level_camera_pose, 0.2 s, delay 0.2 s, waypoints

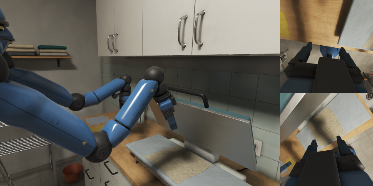R 134 270 700, 36 90 24, 15 20 -97, 68. L -88 356 1057, 0 100 0, 56 0 -83, 94. Camera 597, 0 20 98, 100 0 0
R534568425536590524515520403068 L478589514500600500556500417094

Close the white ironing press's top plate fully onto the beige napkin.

R532554427547583532496538407064
